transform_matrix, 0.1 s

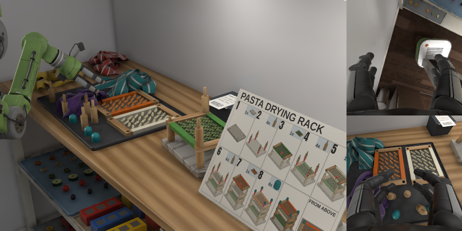R 528 -155 142, 64 -36 -68, -48 -88 0, 42, tips 18 -29 146, 18 28 146, -18 29 146, -18 -29 147. L 246 437 68, 0 0 -100, 0 -100 0, 126, tips 18 74 147, 18 -74 147, -18 -74 147, -18 74 147. Base. Camera -744 -1438 803, 73 55 -41, 58 -81 -5
right matrix: 0.593 -0.482 0.645 0.528 -0.324 -0.876 -0.358 -0.155 0.737 0.004 -0.676 0.142; gripper: 0.042; thumb: 0.018 -0.029 0.146; index: 0.018 0.028 0.146; middle: -0.018 0.029 0.146; ring: -0.018 -0.029 0.147
left matrix: 1.000 0.000 -0.002 0.246 0.000 -1.000 -0.001 0.437 -0.002 0.001 -1.000 0.068; gripper: 0.126; thumb: 0.018 0.074 0.147; index: 0.018 -0.074 0.147; middle: -0.018 -0.074 0.147; ring: -0.018 0.074 0.147
base: 0.000 0.000 0.000

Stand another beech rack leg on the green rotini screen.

right matrix: 0.572 -0.482 0.663 0.517 -0.313 -0.876 -0.367 -0.104 0.758 0.002 -0.653 0.134; thumb: 0.018 -0.030 0.146; index: 0.018 0.029 0.146
left matrix: 1.000 0.000 -0.001 0.246 0.000 -1.000 -0.001 0.437 -0.001 0.001 -1.000 0.068
